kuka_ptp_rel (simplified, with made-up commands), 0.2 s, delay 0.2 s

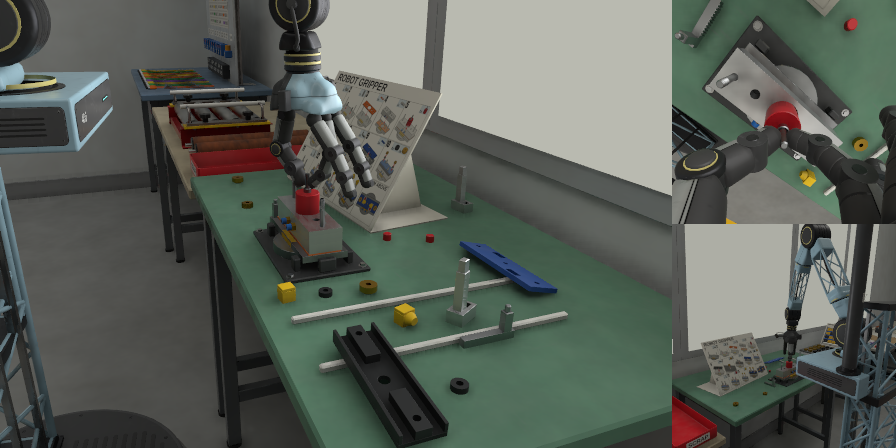R joints -5 26 -15 133 16 21 18, 527 -79 145, 3 -2 -100, 75 -66 4, 2, tips 0 -14 175, 30 100 175, 0 11 177, -30 98 175. Torso joints 606. Base. Camera 371 -1009 423, 20 91 -36, 98 -21 1

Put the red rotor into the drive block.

PTP_REL {A1 1.16, A2 1.80, A3 1.36, A4 0.07, A5 0.97, A6 -1.97, A7 -0.86}
GRIP(0.0)
